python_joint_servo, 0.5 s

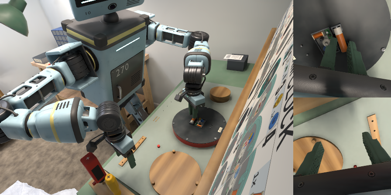R joints 114 78 -109 126 -96 80 -34, 356 -372 129, -1 0 -100, -99 15 1, 70. L joints 94 12 -90 88 78 -85 -48, 455 -8 86, -2 -4 -100, -82 57 -1, 19. Torso joints 476. Base. Camera 722 -583 651, -56 60 -57, 80 58 -18
right.servo_j([1.988, 1.369, -1.903, 2.191, -1.674, 1.391, -0.589])
right.gripper.move(0.070)
left.servo_j([1.632, 0.207, -1.571, 1.537, 1.366, -1.484, -0.838])
left.gripper.move(0.019)
torso.move(0.476)
base.move(0.000, 0.000, 0.000)

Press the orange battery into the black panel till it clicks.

right.servo_j([1.986, 1.368, -1.904, 2.190, -1.675, 1.389, -0.589])
left.servo_j([1.664, 0.194, -1.624, 1.532, 1.384, -1.461, -1.531])
left.gripper.move(0.009)
